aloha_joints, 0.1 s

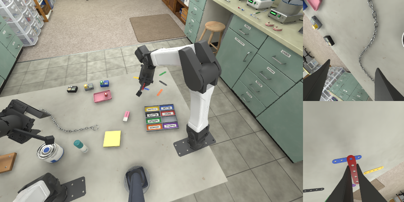R joints 16 15 106 33 96 44, 451 -173 50, 45 3 -89, 44 87 24, 12. L joints -14 -37 134 42 76 32, 306 294 147, 68 -8 -73, -45 74 -50, 75. Camera -90 -26 638, 57 -21 -80, -34 -94 0
[-0.237, -0.653, 2.339, 0.727, 1.330, 0.561, 1.00, 0.280, 0.267, 1.842, 0.575, 1.670, 0.773, 0.15]

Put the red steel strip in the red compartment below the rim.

[-0.237, -0.653, 2.339, 0.727, 1.330, 0.561, 1.00, 0.270, 0.120, 2.004, 0.496, 1.621, 0.546, 0.12]
